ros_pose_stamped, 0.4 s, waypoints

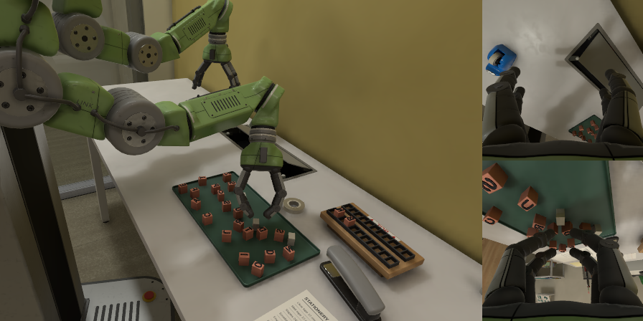R 419 -158 61, -12 -54 -83, 98 -22 0, 21, tips 18 -19 146, 18 19 147, -18 19 147, -18 -19 147. L 409 422 162, 0 0 -100, 86 -50 0, 126, tips 18 74 147, 18 -74 147, -18 -74 147, -18 74 147. Base. Camera 233 -716 504, 21 85 -48, 98 -21 6
right_pose: {position: {x: 0.4191, y: -0.1580, z: 0.0612}, orientation: {x: 0.749, y: 0.598, z: -0.224, w: 0.180}}
right_gripper: {position: 0.0215}
right_thumb: {thumb_x: 0.0182, thumb_y: -0.0186, thumb_z: 0.1461}
right_index: {index_x: 0.0184, index_y: 0.0188, index_z: 0.1467}
right_middle: {middle_x: -0.0184, middle_y: 0.0190, middle_z: 0.1465}
right_ring: {ring_x: -0.0184, ring_y: -0.0191, ring_z: 0.1466}
left_pose: {position: {x: 0.4093, y: 0.4218, z: 0.1616}, orientation: {x: -0.867, y: -0.499, z: 0.001, w: 0.000}}
left_gripper: {position: 0.1261}
left_thumb: {thumb_x: 0.0184, thumb_y: 0.0740, thumb_z: 0.1466}
left_index: {index_x: 0.0184, index_y: -0.0741, index_z: 0.1465}
left_middle: {middle_x: -0.0184, middle_y: -0.0741, middle_z: 0.1465}
left_ring: {ring_x: -0.0184, ring_y: 0.0741, ring_z: 0.1465}
base: {forward: 0.0000, left: 0.0000, turn_left: 0.000}

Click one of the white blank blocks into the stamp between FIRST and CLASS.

right_pose: {position: {x: 0.4166, y: -0.1564, z: 0.0583}, orientation: {x: 0.749, y: 0.597, z: -0.226, w: 0.177}}
right_gripper: {position: 0.0205}
right_thumb: {thumb_x: 0.0182, thumb_y: -0.0185, thumb_z: 0.1461}
right_index: {index_x: 0.0184, index_y: 0.0188, index_z: 0.1468}
right_middle: {middle_x: -0.0184, middle_y: 0.0182, middle_z: 0.1465}
right_ring: {ring_x: -0.0184, ring_y: -0.0183, ring_z: 0.1466}
left_pose: {position: {x: 0.4091, y: 0.4218, z: 0.1618}, orientation: {x: -0.867, y: -0.499, z: 0.001, w: -0.003}}
